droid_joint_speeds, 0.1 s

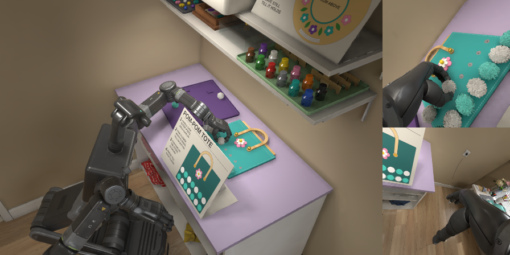R joints 57 111 17 123 118 -94 37, 319 -346 1042, 0 0 -100, 100 0 0, 96, tips 15 -12 123, 21 106 124, 4 106 125, -13 107 122, -28 104 102. L joints 111 60 -78 115 65 -85 62, 563 258 846, 1 0 -100, -99 -13 -1, 28, tips 15 -27 124, 24 -69 125, 6 -69 125, -10 -43 56, -22 -42 51. Torso joints 101. Base. Camera 514 -955 2060, -6 73 -68, 100 6 -3

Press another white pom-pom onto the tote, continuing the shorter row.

[0.01, -0.01, -0.01, 0.01, -0.01, -0.01, 0.00, 0.00, 0.000, 0.000, 0.000, 0.000, 0.000, 0.000, 0.000, 0.000, 0.000, 0.000, 0.000, 0.000, 0.000, 0.000, 0.000, 0.07, -0.03, 0.06, -0.05, 0.08, -0.08, -0.05, 0.86, 0.000, 0.000, 0.000, 0.000, 0.000, 0.000, 0.000, 0.000, 0.000, 0.000, 0.000, 0.000, 0.000, 0.000, 0.000, 0.002, 0.000, 0.000, 0.00]
